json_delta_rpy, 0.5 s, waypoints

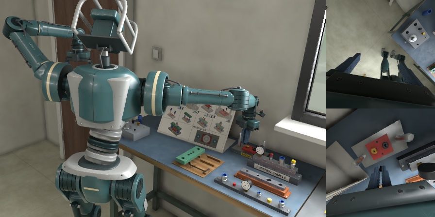R 368 -619 895, -1 1 -100, -68 -73 0, 8. L 365 268 1161, 0 0 -100, 0 -100 0, 110. Base. Camera -1137 -439 1597, 92 16 -36, 18 -98 5

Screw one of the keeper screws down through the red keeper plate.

{"right": {"position": {"x": 13.4, "y": -29.3, "z": -23.5}, "rotation": {"roll": -0.6, "pitch": -0.3, "yaw": 1.9}, "grip": 0.00}, "left": {"position": {"x": 0.0, "y": 0.1, "z": -0.4}}, "base": {"forward": 0.0, "left": 0.1, "turn_left": 0.0}}
